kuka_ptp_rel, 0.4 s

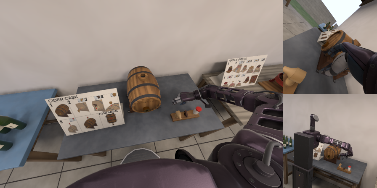R joints 66 70 -107 73 -15 61 52, 406 -309 173, 12 35 -93, 8 93 36, 50, tips 13 8 104, 20 71 105, 5 71 105, -9 34 56, -18 33 50. Torso joints 782. Base. Camera 122 -15 734, 58 -9 -81, -15 -99 0

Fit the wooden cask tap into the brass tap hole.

PTP_REL {A1 -5.29, A2 -5.52, A3 -1.11, A4 -11.40, A5 -0.92, A6 7.95, A7 -5.41}
GRIP(50.7)
